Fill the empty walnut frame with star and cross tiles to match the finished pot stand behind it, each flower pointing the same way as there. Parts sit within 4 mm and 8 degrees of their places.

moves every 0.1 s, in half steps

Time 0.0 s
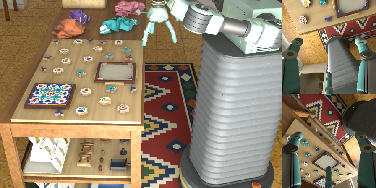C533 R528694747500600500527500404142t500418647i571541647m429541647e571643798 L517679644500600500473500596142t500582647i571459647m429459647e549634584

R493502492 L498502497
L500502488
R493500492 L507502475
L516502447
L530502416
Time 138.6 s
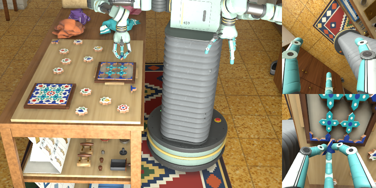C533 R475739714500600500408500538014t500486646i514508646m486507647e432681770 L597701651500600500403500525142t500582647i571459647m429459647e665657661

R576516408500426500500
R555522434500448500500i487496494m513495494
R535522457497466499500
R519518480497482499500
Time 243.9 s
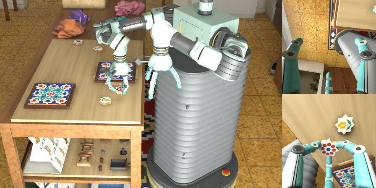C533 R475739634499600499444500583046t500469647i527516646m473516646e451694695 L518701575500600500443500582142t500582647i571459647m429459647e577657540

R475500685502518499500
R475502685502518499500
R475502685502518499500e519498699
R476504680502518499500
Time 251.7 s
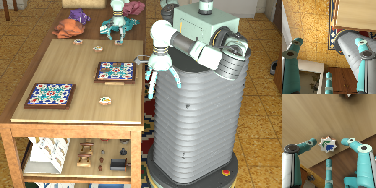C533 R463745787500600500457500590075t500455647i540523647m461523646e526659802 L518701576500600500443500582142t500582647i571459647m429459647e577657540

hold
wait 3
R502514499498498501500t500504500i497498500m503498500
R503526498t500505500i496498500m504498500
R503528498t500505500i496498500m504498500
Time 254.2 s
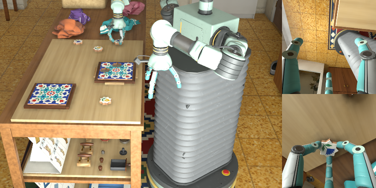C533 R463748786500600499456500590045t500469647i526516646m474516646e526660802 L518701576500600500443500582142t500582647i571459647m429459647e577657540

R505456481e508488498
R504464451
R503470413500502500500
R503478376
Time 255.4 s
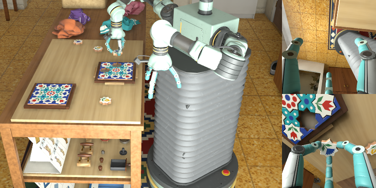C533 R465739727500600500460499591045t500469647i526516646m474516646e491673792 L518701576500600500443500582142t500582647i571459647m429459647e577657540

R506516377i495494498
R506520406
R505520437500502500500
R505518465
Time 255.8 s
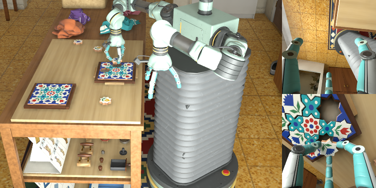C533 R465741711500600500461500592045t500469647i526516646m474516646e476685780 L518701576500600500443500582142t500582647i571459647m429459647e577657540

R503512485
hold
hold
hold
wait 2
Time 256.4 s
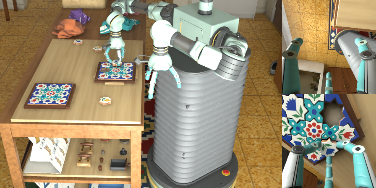C533 R466743708500600500462500592045t500469647i526516646m474516646e474686778 L518701576500600500443500582142t500582647i571459647m429459647e577657540

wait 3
R503502498
R503504498
R503508498
R503512498
R502512499
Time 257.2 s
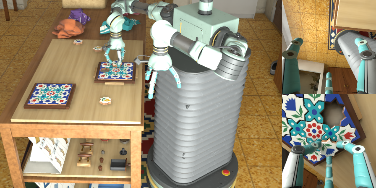C533 R466744708500600500461500592045t500469647i526516646m474516646e474687778 L518701576500600500443500582142t500582647i571459647m429459647e577657540

hold
hold
Rt500508497
R503502501
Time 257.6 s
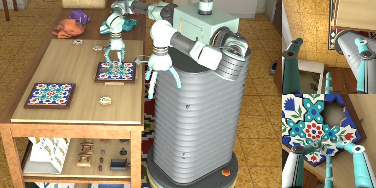C533 R466745708500600500462500592045t500469647i526516646m474516646e474687777 L518701576500600500443500582142t500582647i571459647m429459647e577657540

hold
hold
Rt500504499i497497499m503497499
Rt500500501i499500500m500500501
Rt500499500i501501500m499501500
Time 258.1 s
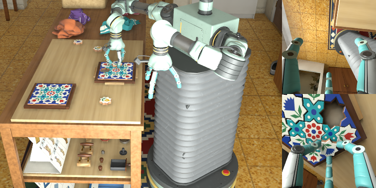C533 R466745708500600500462500592047t500468647i527516647m473516647e474687778 L518701576500600500443500582142t500582647i571459647m429459647e577657540

Rt500498500i503501500m497501500
Rt500496500i504502500m496502500
Rt500492500i508504500m492504500
Rt500486499i513507500m487507500
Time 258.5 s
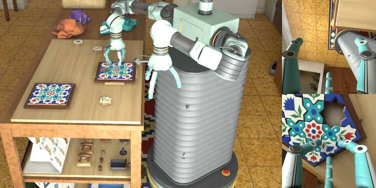C533 R466745708500600500462500592059t500461647i532519646m468519646e474687778 L518701576500600500443500582142t500582647i571459647m429459647e577657540

Rt500489500i513506500m487507500
Rt500496500i511505500m492504500
Rm499500500
R502498499m502498500
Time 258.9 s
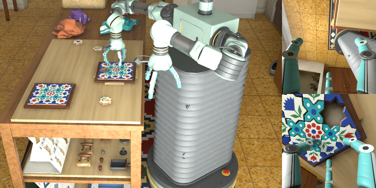C533 R466745708500600500462500592079t500454647i543525646m459524647e474687778 L518701576500600500443500582142t500582647i571459647m429459647e577657540

R503488501i501501500
R497480506i499500500
R485478522501502502500i496498500
R463484549501506502500i495497500
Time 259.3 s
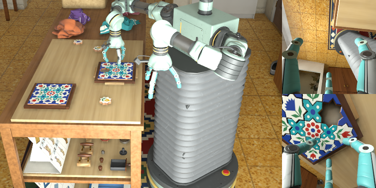C533 R464742709500600500462500592077t500455647i542524646m460523647e474686778 L518701576500600500443500582142t500582647i571459647m429459647e577657540

R436490581500510500500
R413494610500512500500
R396496629498514501500
R390500639499516503500
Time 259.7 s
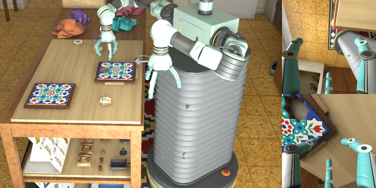C533 R450741726501600500468501595075t500455647i539522646m461522647e483678787 L518701576500600500443500582142t500582647i571459647m429459647e577657540

R388500643501518502500e535476526
R386500643501518502500e519492512
R388500643501518502500
R388500643501516502500
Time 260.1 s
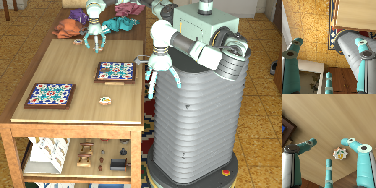C533 R430741749500600499478501598075t500455647i539522646m461522647e488675790 L518701576500600500443500582142t500582647i571459647m429459647e577657540

R390502642501516502500
R392502638503516501500
R395504631503516501500
R406506618503514501500
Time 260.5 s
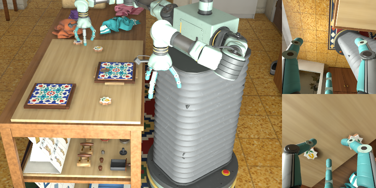C533 R412741772500600499487501599075t500455647i539522646m461522647e483679786 L518701576500600500443500582142t500582647i571459647m429459647e577657540

R418512602501512502500
R436518581501510502500
R456522555
R474520531503504501500
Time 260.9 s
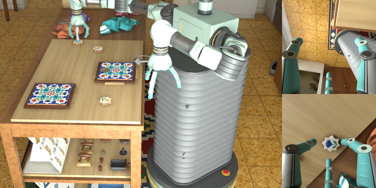C533 R401744785500600499492501600075t500455647i539522646m461522647e472686776 L518701576500600500443500582142t500582647i571459647m429459647e577657540

R489514513
hold
R502502499
hold
hold
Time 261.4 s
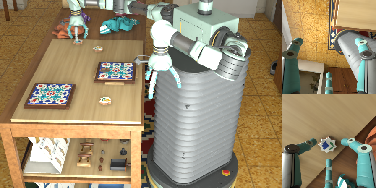C533 R400745786500600500493500600075t500455647i539522646m461522647e470687773 L518701576500600500443500582142t500582647i571459647m429459647e577657540

hold
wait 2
R505500497
hold
hold
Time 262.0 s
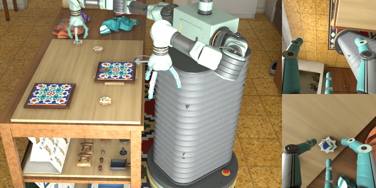C533 R400745786500600500493500600075t500455647i539522646m461522647e470687774 L518701576500600500443500582142t500582647i571459647m429459647e577657540

hold
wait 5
R504514500t500505500i496498500m504498500
R505526501499500498500
R505528501t500505500i496498500m504498500
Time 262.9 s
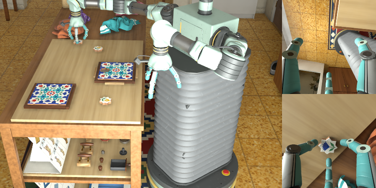C533 R400747786500600500493500600067t500459647i536521646m463521647e470687773 L518701576500600500443500582142t500582647i571459647m429459647e577657540

R504522500t500506500i496498500m504498500
Rt500506500i496498500m504498500
Rt500506500i496498500m504498500
Rt500506500i496498500m504498500
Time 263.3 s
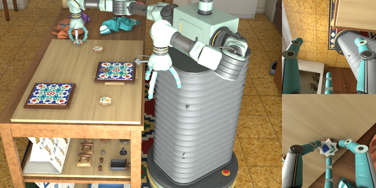C533 R400749786501600500493500600056t500466647i532519646m468519647e469688773 L518701576500600500443500582142t500582647i571459647m429459647e577657540

Rt500506500i496498500m504497500
Rt500506500i496497500m504497500
Rt500506499i496497500m504497500
Rt500503499i498499500m502499500
Rt500506498i494496498m507496498
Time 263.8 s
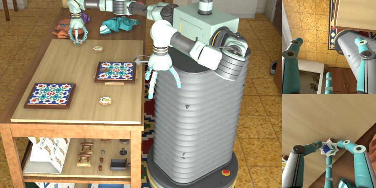C533 R400749786500600500493500600049t500470647i529517647m471517647e469688773 L518701576500600500443500582142t500582647i571459647m429459647e577657540

Rt500508497i492495497m509495497
hold
Rm507494497
hold
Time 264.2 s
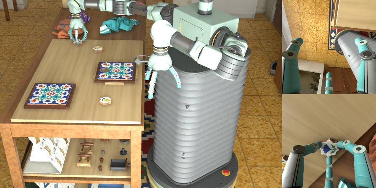C533 R400749786500600500493500600046t500471647i527517646m473517646e469688773 L518701576500600500443500582142t500582647i571459647m429459647e577657540

hold
R504480500
R505462497500502500500
R509452488500508500500
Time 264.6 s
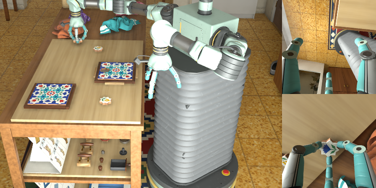C533 R400746786500600500493500600046t500471647i527517646m473517646e469687773 L518701576500600500443500582142t500582647i571459647m429459647e577657540

R518456471501518502500i494495498m506493498
R533466442501536502500
R549472412500554500500
R564482387500568500500
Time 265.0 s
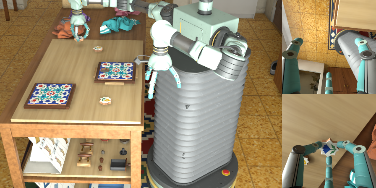C533 R405740777500600500514500599047t500470647i527517646m472517646e475684779 L518701576500600500443500582142t500582647i571459647m429459647e577657540

R573488373497576499500
R578496366498580501500
R579500360497586499500
R580502355497588499500i495494498m506493498
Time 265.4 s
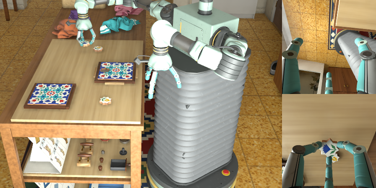C533 R417739755500600501556500583047t500470647i527517646m472517646e481680785 L518701576500600500443500582142t500582647i571459647m429459647e577657540

R580502350497592499500
R584500348499594498500
R584500348500596500500
R584500346500596500500
